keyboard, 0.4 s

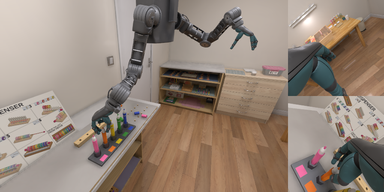R -213 437 513, 1 100 0, -100 1 -2, 24, tips 12 26 124, 24 66 126, 3 65 125, -10 43 56. L 654 93 919, 0 100 0, -81 0 58, 96, tips 15 12 123, 21 -106 124, 4 -106 125, -13 -107 122. Base. Camera 570, -1 43 90, 100 1 0

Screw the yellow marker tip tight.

R> r32 s1 q38 z11 thumb 0 2 0 index 0 -1 0 middle 1 -1 0 ring 0 -1 5
